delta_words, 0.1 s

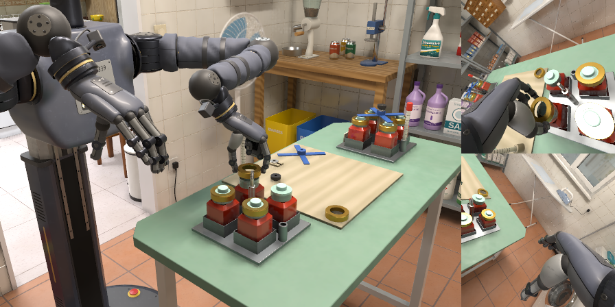R -166 270 625, 0 100 0, 96 0 -28, 96, tips 15 -12 123, 21 106 124, 4 106 125, -13 107 122, -28 104 102. L 42 429 920, 0 100 0, -99 0 10, 33, tips 14 -13 124, 15 -78 125, 6 -45 62, -11 -43 56, -22 -42 50. Base. Camera 557, 0 39 92, 100 1 0

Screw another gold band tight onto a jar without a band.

R right 0 L down 9 close 16t502477496i502523495m500500500r500500500l500500500 B500500500
